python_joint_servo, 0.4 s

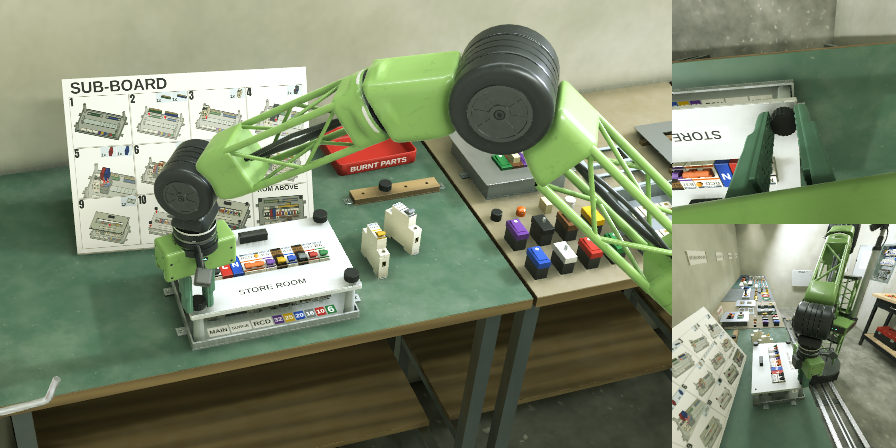R joints -19 46 78 0 56 -132, 944 305 78, 0 0 -100, 48 88 0, 22. Torso joints 566. Base. Camera 176 1213 1165, 40 -68 -61, -84 -54 5
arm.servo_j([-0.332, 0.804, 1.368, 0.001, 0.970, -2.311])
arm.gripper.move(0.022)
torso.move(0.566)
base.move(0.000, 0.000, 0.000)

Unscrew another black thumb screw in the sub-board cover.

arm.servo_j([-0.332, 0.804, 1.368, 0.001, 0.970, -2.934])
arm.gripper.move(0.033)
